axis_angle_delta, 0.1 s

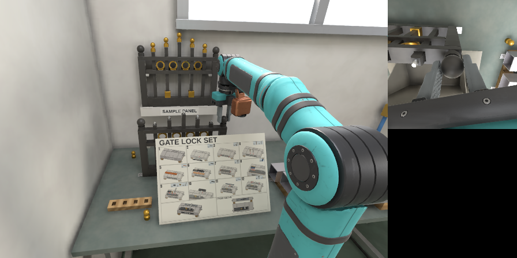R 563 -175 276, 0 -1 -100, -8 -100 0, 33. Base. Camera -70 323 615, 78 -44 -44, -47 -88 3

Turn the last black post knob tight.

position: 0.0 0.0 -0.1; rotation: 0.87 0.03 -0.49 0.6; gripper: 0.1
base: 0.0 0.0 0.0
